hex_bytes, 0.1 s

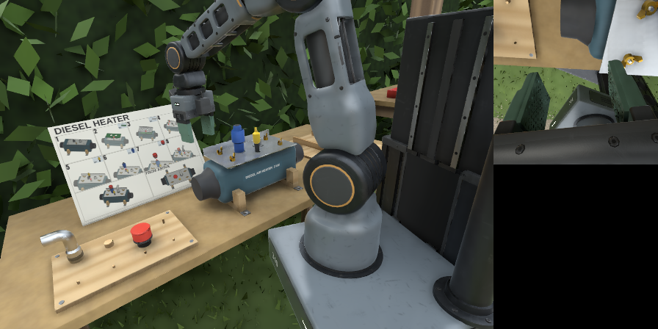R -144 202 691, 1 100 0, 64 0 77, 61. Base. Camera 429, -3 40 92, 100 8 0

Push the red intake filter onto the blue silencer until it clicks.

81F6D48B77F97FD7E8589800800800
